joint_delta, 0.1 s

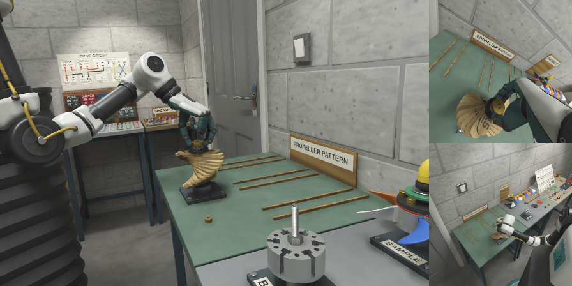R joints 0 8 115 -20 -90 47, 400 -338 154, 1 1 -100, 64 -77 -1, 27, tips 15 25 124, 24 66 126, 6 67 125, -10 41 58, -21 41 52. Torso joints 460. Base. Camera -148 -867 322, 74 63 -22, 64 -77 -7

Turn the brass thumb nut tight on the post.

R584434391342378717485t501511497i499493498m499491497r500500499l500500499 B500500500
